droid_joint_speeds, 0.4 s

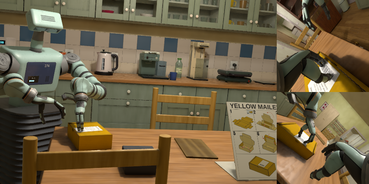R joints 46 66 -20 94 117 -61 -18, 593 -263 140, 20 27 -94, 57 75 34, 64, tips 13 1 105, 18 78 106, 3 78 105. L joints 76 13 -48 80 60 -89 53, 578 -105 77, 8 6 -100, -77 64 -2, 32, tips 12 -17 104, 18 -62 105, 3 -62 105. Torso joints 158. Base. Camera 1655 -1095 460, -60 78 -14, 78 62 8

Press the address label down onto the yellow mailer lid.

[-0.01, 0.01, 0.00, 0.02, -0.01, 0.01, 0.01, 0.21, 0.000, 0.000, 0.000, 0.000, 0.000, 0.000, 0.000, 0.000, 0.000, 0.13, 0.11, 0.15, 0.20, 0.30, -0.30, 0.06, 0.47, -0.001, 0.009, 0.000, 0.000, -0.007, 0.000, 0.000, -0.009, 0.000, 0.000, 0.000, 0.000, 0.000]
